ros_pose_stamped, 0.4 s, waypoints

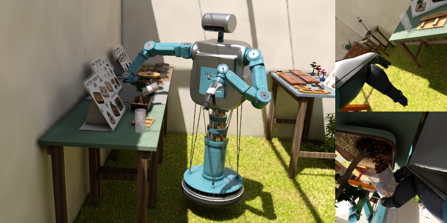R 279 -403 117, 13 96 24, -26 27 -93, 52, tips 15 12 124, 21 78 125, 4 79 125. L 395 109 121, 0 0 -100, -100 0 0, 96, tips 15 12 123, 21 -106 124, 4 -106 125. Base. Camera 2160 906 678, -81 -50 -30, -53 84 4
right_pose: {position: {x: 0.2786, y: -0.4027, z: 0.1169}, orientation: {x: -0.600, y: 0.132, z: 0.067, w: 0.786}}
right_gripper: {position: 0.0517}
right_thumb: {thumb_x: 0.0148, thumb_y: 0.0122, thumb_z: 0.1242}
right_index: {index_x: 0.0215, index_y: 0.0784, index_z: 0.1251}
right_middle: {middle_x: 0.0038, middle_y: 0.0793, middle_z: 0.1250}
left_pose: {position: {x: 0.3949, y: 0.1087, z: 0.1205}, orientation: {x: 0.707, y: -0.707, z: -0.001, w: 0.001}}
left_gripper: {position: 0.0960}
left_thumb: {thumb_x: 0.0152, thumb_y: 0.0120, thumb_z: 0.1231}
left_index: {index_x: 0.0212, index_y: -0.1057, index_z: 0.1242}
left_middle: {middle_x: 0.0041, middle_y: -0.1062, middle_z: 0.1253}
base: {forward: 0.0000, left: 0.0000, turn_left: 0.000}

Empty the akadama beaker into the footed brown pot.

right_pose: {position: {x: 0.2801, y: -0.3970, z: 0.1223}, orientation: {x: -0.581, y: 0.158, z: 0.091, w: 0.793}}
right_gripper: {position: 0.0368}
right_thumb: {thumb_x: 0.0154, thumb_y: 0.0234, thumb_z: 0.1232}
right_index: {index_x: 0.0213, index_y: 0.0717, index_z: 0.1242}
right_middle: {middle_x: 0.0040, middle_y: 0.0745, middle_z: 0.1241}
left_pose: {position: {x: 0.3948, y: 0.1088, z: 0.1205}, orientation: {x: 0.707, y: -0.707, z: 0.000, w: 0.000}}
